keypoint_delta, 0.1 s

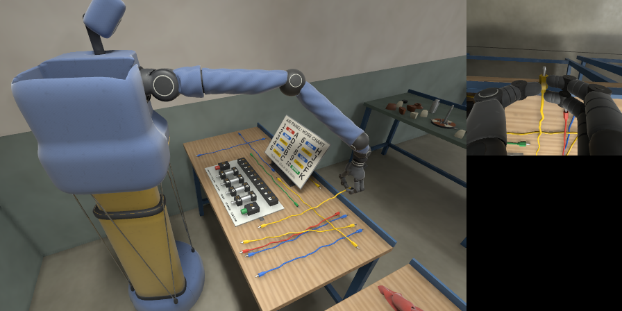R 632 927 980, -1 100 -1, 38 0 -92, 5, tips 0 -16 159, 15 12 160, -15 10 160. Base. Camera 1847, -1 57 82, 100 2 0

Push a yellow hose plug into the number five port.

R519517507505501496501500504t500508495i500492496m500493496 B500500500
